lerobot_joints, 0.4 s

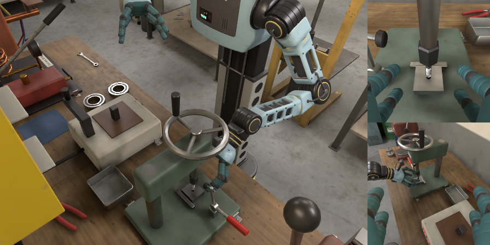R joints 69 54 -50 135 -98 57 -77, 417 -12 1243, 39 77 -51, 90 -43 5, 112, tips 19 -66 131, 19 66 131, -19 66 131, -19 -66 131. L joints -23 30 6 123 -164 42 -74, 490 329 940, 84 0 -55, 0 -100 0, 72, tips 19 44 131, 19 -44 131, -19 -44 131, -19 44 131. Torso joints 784. Camera 838 644 1646, -47 -53 -71, -75 66 0
{"right_j1.pos": 68.6, "right_j2.pos": 53.6, "right_j3.pos": -49.5, "right_j4.pos": 134.5, "right_j5.pos": -98.3, "right_j6.pos": 57.4, "right_j7.pos": -77.0, "right_grip.pos": 100, "right_thumb_x.pos": 18.6, "right_thumb_y.pos": -65.8, "right_thumb_z.pos": 131.2, "right_index_x.pos": 18.6, "right_index_y.pos": 65.7, "right_index_z.pos": 131.2, "right_middle_x.pos": -18.6, "right_middle_y.pos": 65.7, "right_middle_z.pos": 131.2, "right_ring_x.pos": -18.6, "right_ring_y.pos": -65.7, "right_ring_z.pos": 131.2, "left_j1.pos": -23.2, "left_j2.pos": 29.6, "left_j3.pos": 5.9, "left_j4.pos": 122.6, "left_j5.pos": -164.2, "left_j6.pos": 42.3, "left_j7.pos": -73.6, "left_grip.pos": 65, "left_thumb_x.pos": 18.6, "left_thumb_y.pos": 44.1, "left_thumb_z.pos": 130.9, "left_index_x.pos": 18.6, "left_index_y.pos": -44.5, "left_index_z.pos": 131.4, "left_middle_x.pos": -18.6, "left_middle_y.pos": -44.5, "left_middle_z.pos": 131.3, "left_ring_x.pos": -18.6, "left_ring_y.pos": 44.0, "left_ring_z.pos": 131.3, "t1.pos": 783.9}

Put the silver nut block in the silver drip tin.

{"right_j1.pos": 68.6, "right_j2.pos": 53.6, "right_j3.pos": -49.5, "right_j4.pos": 134.5, "right_j5.pos": -98.3, "right_j6.pos": 57.4, "right_j7.pos": -77.0, "right_grip.pos": 100, "right_thumb_x.pos": 18.6, "right_thumb_y.pos": -65.8, "right_thumb_z.pos": 131.2, "right_index_x.pos": 18.6, "right_index_y.pos": 65.7, "right_index_z.pos": 131.2, "right_middle_x.pos": -18.6, "right_middle_y.pos": 65.7, "right_middle_z.pos": 131.2, "right_ring_x.pos": -18.6, "right_ring_y.pos": -65.7, "right_ring_z.pos": 131.2, "left_j1.pos": -17.0, "left_j2.pos": 27.5, "left_j3.pos": 2.8, "left_j4.pos": 115.4, "left_j5.pos": -164.5, "left_j6.pos": 40.8, "left_j7.pos": -76.1, "left_grip.pos": 54, "left_thumb_x.pos": 18.6, "left_thumb_y.pos": 40.6, "left_thumb_z.pos": 130.4, "left_index_x.pos": 18.6, "left_index_y.pos": -40.8, "left_index_z.pos": 131.3, "left_middle_x.pos": -18.6, "left_middle_y.pos": -40.8, "left_middle_z.pos": 131.3, "left_ring_x.pos": -18.6, "left_ring_y.pos": 39.7, "left_ring_z.pos": 131.3, "t1.pos": 783.8}
